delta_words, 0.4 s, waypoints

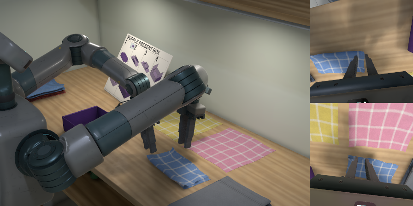R 82 898 1639, -13 99 -6, 54 2 -84, 27. L -46 905 1624, 13 99 7, -56 2 83, 28. Base. Camera 1754, -1 41 91, 100 3 0

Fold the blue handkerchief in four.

R left 49 down 24 away 24 cw 4 tipleft 1 open 1 L down 18 near 1 tipaway 1 cw 5 open 1 B500500500
